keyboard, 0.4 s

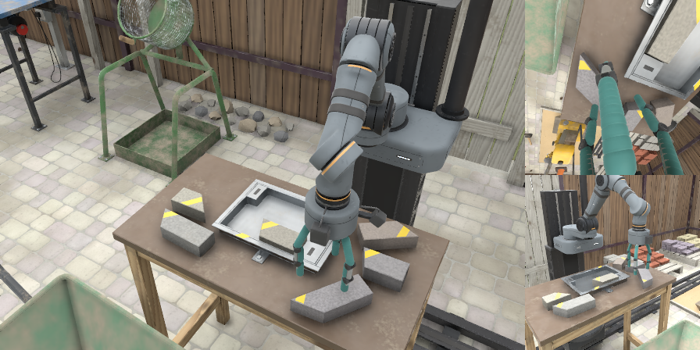R 119 779 663, 1 100 1, -56 0 83, 96. Camera 853, -1 62 78, 100 2 0

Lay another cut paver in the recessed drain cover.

> d14 f4 s24 e9
